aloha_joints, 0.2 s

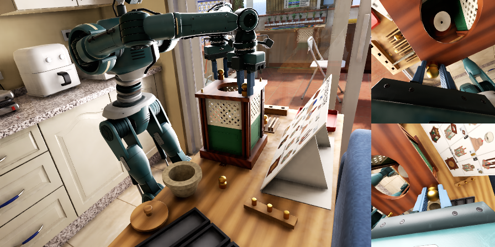R joints 101 13 -104 58 -75 87 155, 583 -87 283, 0 0 -100, 93 -37 0, 26. L joints 101 28 -95 104 -81 88 -148, 425 74 283, 0 0 -100, -68 -74 0, 34. Torso joints 439. Base. Camera 826 -792 536, -52 74 -43, 85 52 -12
[1.760, 0.494, -1.659, 1.811, -1.411, 1.534, -2.578, 0.31, 1.768, 0.223, -1.810, 1.010, -1.302, 1.512, 2.709, 0.23, 0.439, 0.000, 0.000, 0.000]

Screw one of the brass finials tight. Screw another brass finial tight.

[1.758, 0.495, -1.659, 1.812, -1.412, 1.533, -2.579, 0.37, 1.765, 0.215, -1.811, 0.994, -1.298, 1.520, 2.701, 0.37, 0.439, 0.000, 0.000, 0.000]
